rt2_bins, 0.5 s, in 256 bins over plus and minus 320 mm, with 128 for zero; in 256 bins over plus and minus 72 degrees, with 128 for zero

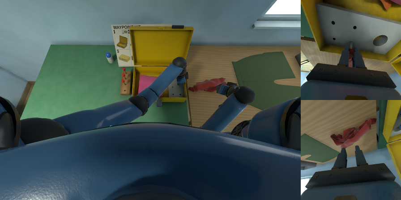R 401 -422 199, 53 -16 -83, 30 96 0, 28. L 494 -216 100, 0 -28 -96, 100 0 0, 17. Base. Head 0 69. Camera 86 0 834, 36 0 -93, 0 -100 0

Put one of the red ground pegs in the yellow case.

0 128 128 128 128 128 128 178 128 128 128 128 128 128 168 128 128 128 128 128
